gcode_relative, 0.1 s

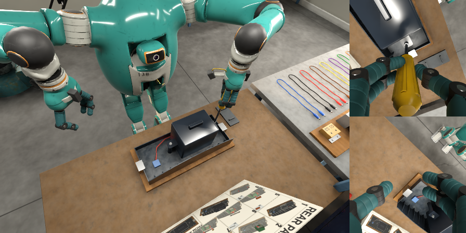R 337 -316 295, 0 0 -100, -69 72 0, 40, tips 0 -29 145, 12 28 147, -12 28 146. L 452 141 269, 0 2 -100, -85 53 1, 13, tips 0 16 145, 12 -11 145, -12 -16 145. Base. Camera 704 -227 742, -46 31 -83, 47 88 6

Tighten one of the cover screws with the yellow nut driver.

T1 G91 G1 X0.0 Y0.0 Z0.0 A0.0 B0.0 C0.0 S40.2
T2 G91 G1 X-0.4 Y-0.1 Z0.0 A-0.1 B-0.2 C-5.9 S0.0
